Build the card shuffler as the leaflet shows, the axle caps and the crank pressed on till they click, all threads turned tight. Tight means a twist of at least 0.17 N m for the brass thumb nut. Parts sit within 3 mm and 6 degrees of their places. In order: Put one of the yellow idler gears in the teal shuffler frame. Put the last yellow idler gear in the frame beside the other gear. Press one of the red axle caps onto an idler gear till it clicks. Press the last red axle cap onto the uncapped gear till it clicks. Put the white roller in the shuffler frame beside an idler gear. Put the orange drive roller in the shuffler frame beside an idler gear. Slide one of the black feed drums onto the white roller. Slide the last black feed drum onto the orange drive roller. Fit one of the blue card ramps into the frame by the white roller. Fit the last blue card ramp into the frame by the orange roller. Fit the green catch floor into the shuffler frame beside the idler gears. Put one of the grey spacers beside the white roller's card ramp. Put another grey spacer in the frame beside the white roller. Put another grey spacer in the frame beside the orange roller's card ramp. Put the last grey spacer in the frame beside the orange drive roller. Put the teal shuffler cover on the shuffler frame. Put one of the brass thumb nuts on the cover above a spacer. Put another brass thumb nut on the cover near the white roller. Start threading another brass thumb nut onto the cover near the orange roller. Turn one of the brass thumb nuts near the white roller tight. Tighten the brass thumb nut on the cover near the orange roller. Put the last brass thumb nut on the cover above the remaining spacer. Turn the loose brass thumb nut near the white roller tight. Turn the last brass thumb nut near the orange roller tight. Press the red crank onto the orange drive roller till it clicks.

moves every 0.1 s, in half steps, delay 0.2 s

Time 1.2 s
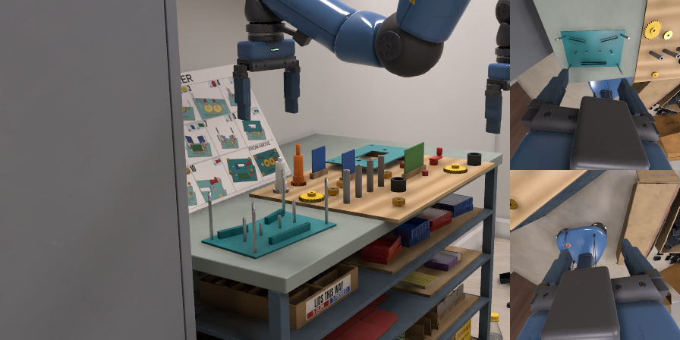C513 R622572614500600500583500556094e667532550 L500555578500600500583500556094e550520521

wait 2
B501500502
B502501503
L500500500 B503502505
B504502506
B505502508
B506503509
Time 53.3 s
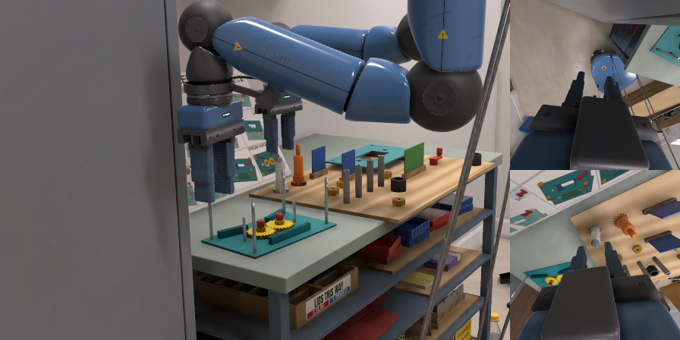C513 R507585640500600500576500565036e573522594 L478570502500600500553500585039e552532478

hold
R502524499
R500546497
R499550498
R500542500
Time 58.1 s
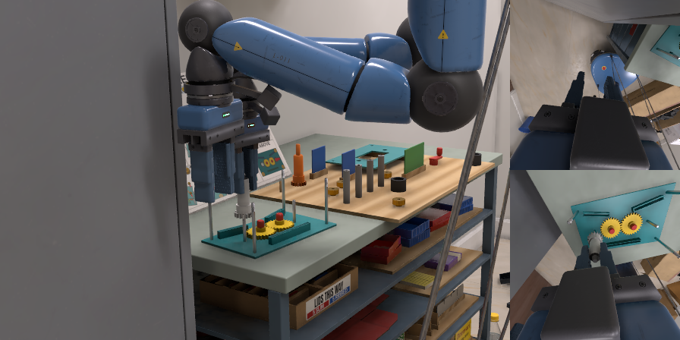C513 R488586564500600498571501571021e567523569 L478570502500600500553500585039e552532478

R500534500500500500500
R500536500
R501532502
R501524502
R500512500
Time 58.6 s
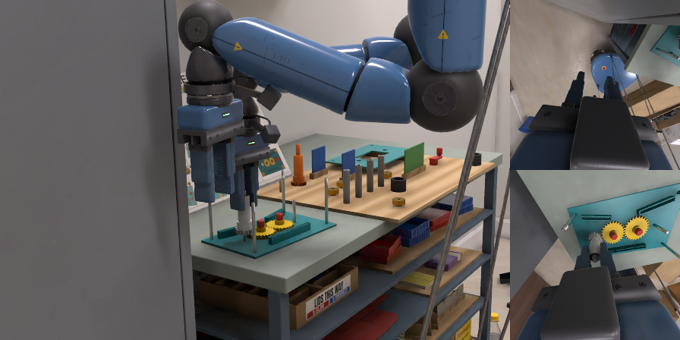C513 R488595564500600498571501571021e566522569 L478570502500600500553500585039e552532478

hold
hold
R500500500500500500515
hold
hold
hold
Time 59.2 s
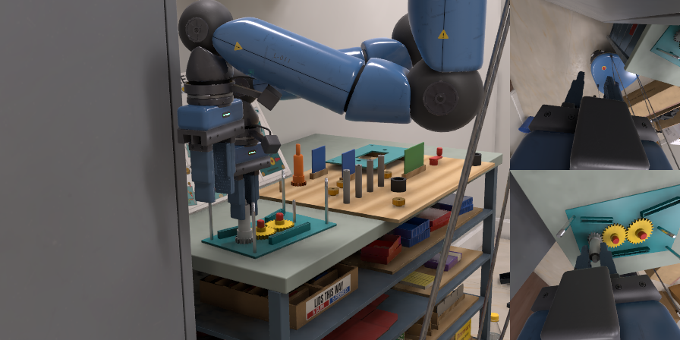C513 R488597564500600498571501571022e566522569 L478570502500600500553500585039e552532478

hold
hold
R500496500
R500474500
R501450502
R505430514
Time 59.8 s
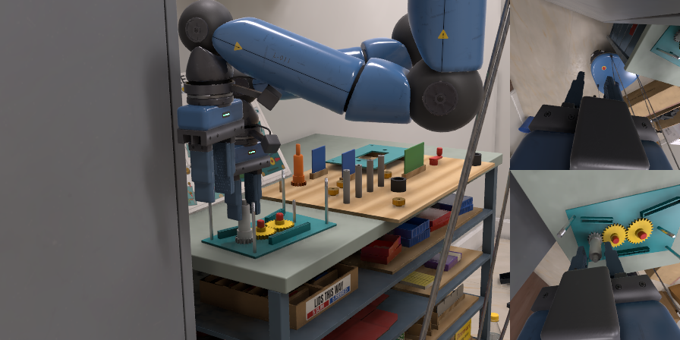C513 R487595564500600498571501571036e566523569 L478570502500600500553500585039e552532478

R513426532
R523448560500502500500
R527474584
R533490594500502497500
R532494597502504499500
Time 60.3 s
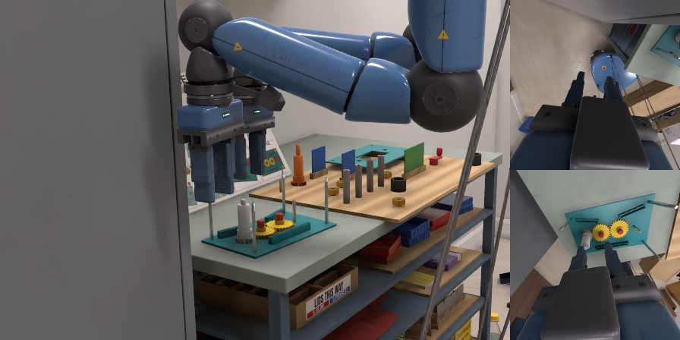C513 R492580577499600498571502570036e572525573 L478570502500600500553500585039e551532478

R534496596
R533494594502502499500
R532494593502502499500
R533494594
R534494596502504499500
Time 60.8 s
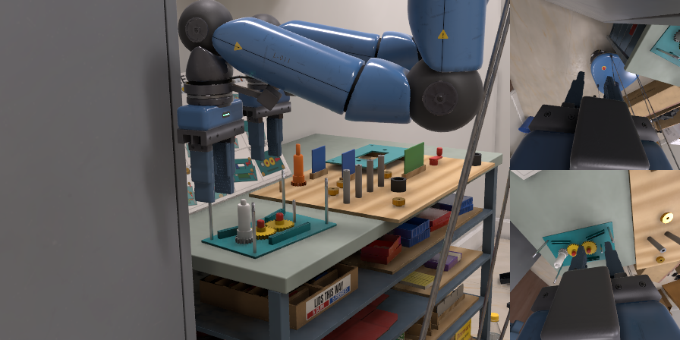C513 R501578603500600499573501568036e577526580 L478570502500600500553500585039e552532478

R533494594
R532494593
R533494594503502500500
R533492594503504500500
R532494593
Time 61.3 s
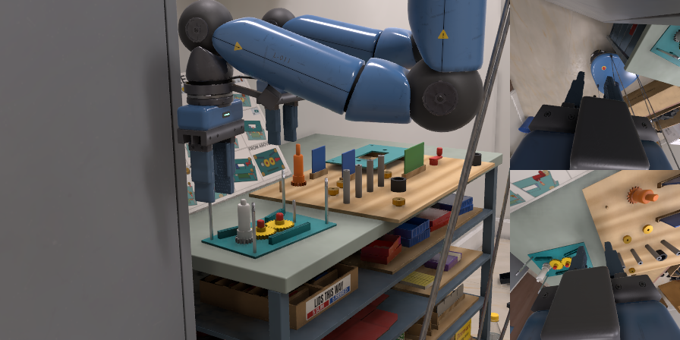C513 R511576633500600499575500566036e578525588 L478570502500600500553500585039e552532478

R530498591500502500500
R529506582502504499500
R520522559
R510532532
R504522512
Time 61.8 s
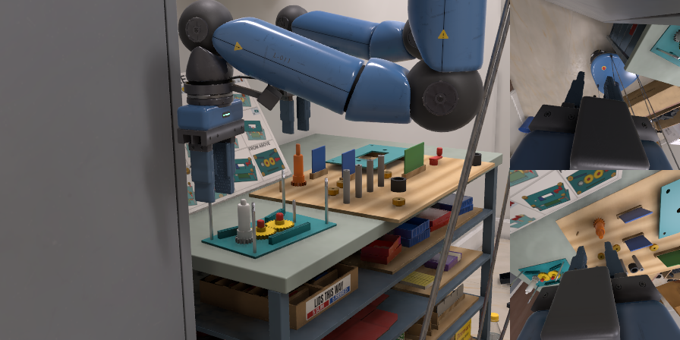C513 R518578653500600500576500565036e576522598 L478570502500600500553500585039e552532478

R501506502501500502500
hold
hold
hold
hold
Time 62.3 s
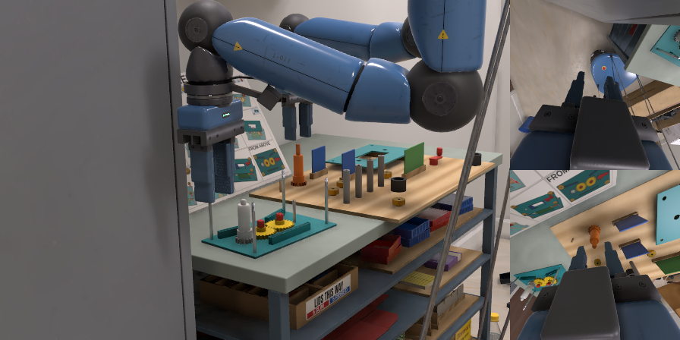C513 R518581654500600500576500565036e576522599 L478570502500600500553500585039e551532478

R499520498
R499540496
R500548497
R500550500
R500544500
R500534500
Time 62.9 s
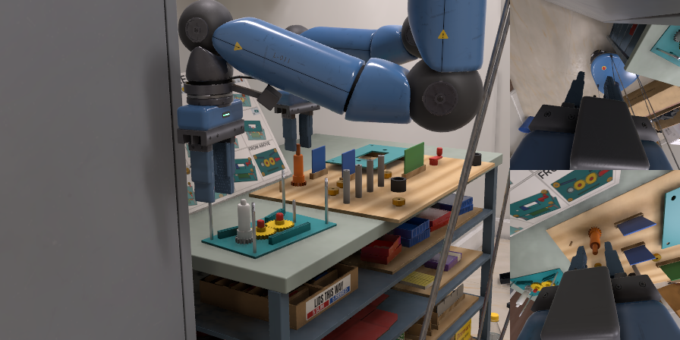C513 R518590654500600500576500565036e576522600 L478570502500600500553500585039e552532478

R500520500
hold
hold
hold
R500498500500500500481
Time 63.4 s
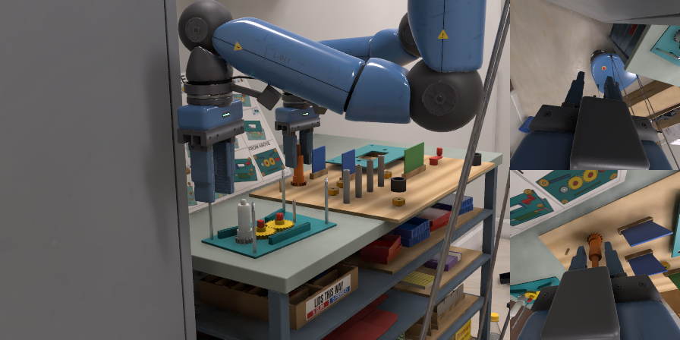C513 R518597654500600500576500565036e575521600 L478570502500600500553500585039e552532478

hold
hold
hold
hold
hold
R500498500
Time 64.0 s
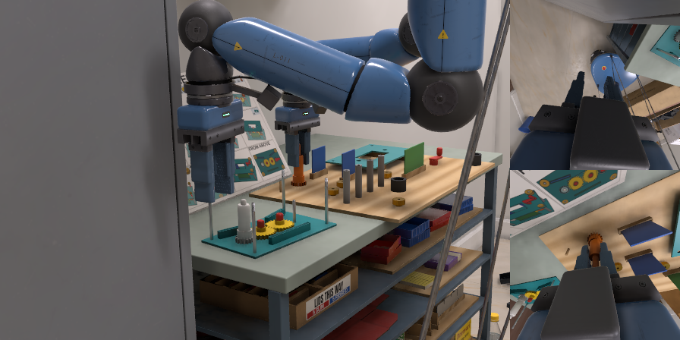C513 R518596654500600500576500565021e575521600 L478570502500600500553500585039e552532478

R500484500500500500495
R500466497
R498452484
R496444466
R495450437499498498500
R493458417499496498500
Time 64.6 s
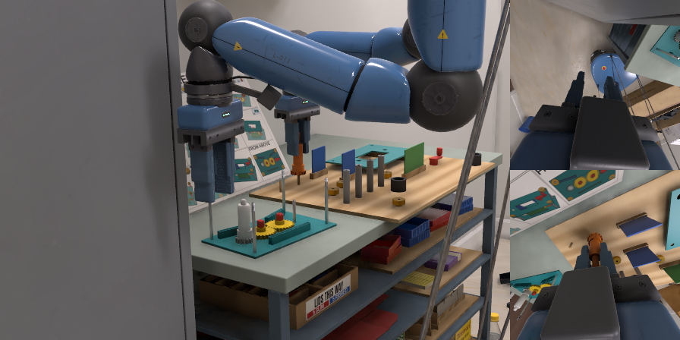C513 R518587651500600500576500565021e577523597 L478570502500600500553500585039e551532478

R490466404500496500500
R489470402498496501500
R490474404497496500500
R490474404499496498500
R489474402500496500500
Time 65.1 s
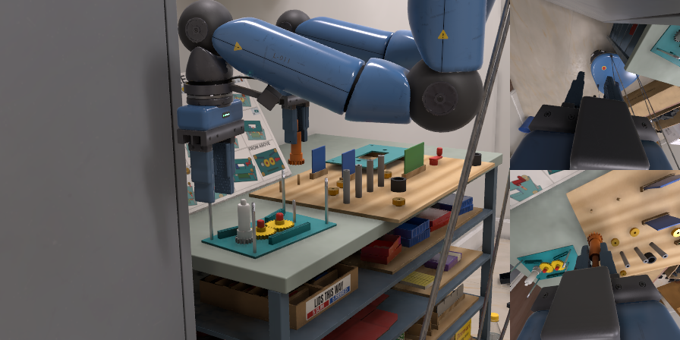C513 R515577625500600500574500567021e583528584 L478570502500600500553500585039e551532478

R489476402498496501500
R491484401497496500500
R491496401499496498500
R491524415
R494548433498498501500
